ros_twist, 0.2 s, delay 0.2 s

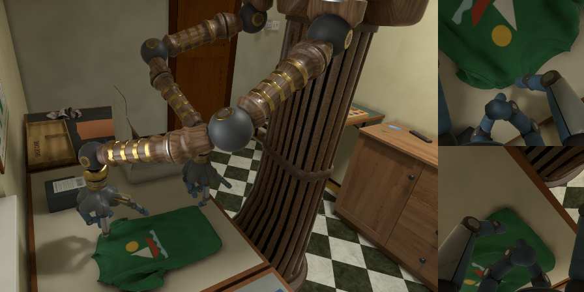R 415 106 837, 0 0 -100, -14 99 0, 32, tips 0 -24 177, 146 0 157, 0 27 179, 26 0 113. L 770 171 836, 0 0 -100, -14 99 0, 32, tips 0 24 177, 146 0 157, 0 -27 179, 26 0 113. Base. Camera 759 968 1568, -38 -80 -47, -92 38 9

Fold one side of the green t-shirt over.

right_twist: {linear: {x: 0.006, y: 0.008, z: -0.039}, angular: {x: 0.00, y: 0.00, z: 0.00}}
right_gripper: {position: 0.032}
right_thumb: {thumb_x: 0.000, thumb_y: 0.000, thumb_z: 0.000}
right_index: {index_x: 0.000, index_y: 0.000, index_z: 0.000}
right_middle: {middle_x: 0.000, middle_y: 0.000, middle_z: 0.000}
right_ring: {ring_x: 0.000, ring_y: 0.000, ring_z: 0.000}
left_twist: {linear: {x: 0.002, y: 0.001, z: -0.038}, angular: {x: 0.00, y: 0.00, z: 0.00}}
left_gripper: {position: 0.032}
left_thumb: {thumb_x: 0.000, thumb_y: 0.000, thumb_z: 0.000}
left_index: {index_x: 0.000, index_y: 0.000, index_z: 0.000}
left_middle: {middle_x: 0.000, middle_y: 0.000, middle_z: 0.000}
left_ring: {ring_x: 0.000, ring_y: 0.000, ring_z: 0.000}
cmd_vel: {linear: {x: 0.000, y: 0.000}, angular: {z: 0.00}}
